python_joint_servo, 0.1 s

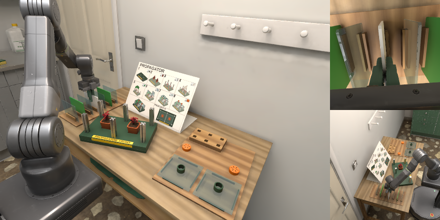R joints -48 48 78 0 54 -43, 478 367 77, 0 0 -100, 100 1 0, 4. Torso joints 488. Base. Camera -89 -568 600, 71 50 -50, 60 -80 4
arm.servo_j([-0.839, 0.841, 1.353, -0.003, 0.945, -0.743])
arm.gripper.move(0.004)
torso.move(0.488)
base.move(0.000, 0.000, 0.000)

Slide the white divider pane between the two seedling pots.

arm.servo_j([-0.839, 0.841, 1.353, -0.002, 0.946, -0.744])
arm.gripper.move(0.000)
